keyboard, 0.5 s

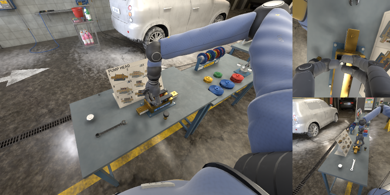R 40 591 515, 0 100 0, -59 0 81, 3, tips 0 -15 159, 15 10 161, -15 11 161. Base. Head -15 46. Camera 695, 0 72 69, 100 0 0

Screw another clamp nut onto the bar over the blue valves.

> e11 z6 thumb 0 -9 3 index 0 8 2 middle 0 9 3
